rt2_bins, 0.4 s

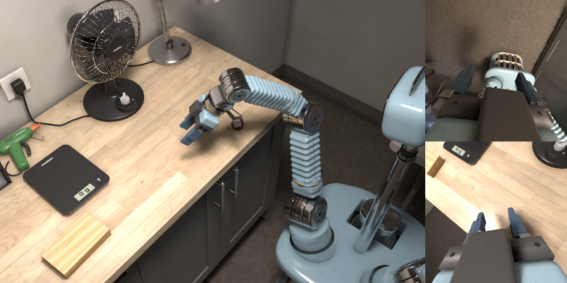R 280 -535 1019, 44 -44 -78, -71 -71 0, 52. L 425 202 932, 0 0 -100, 0 -100 0, 94. Camera 899 99 2006, -49 -42 -76, -64 76 -1

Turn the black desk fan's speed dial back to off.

0 117 54 130 101 102 86 114 128 128 128 128 128 128 0
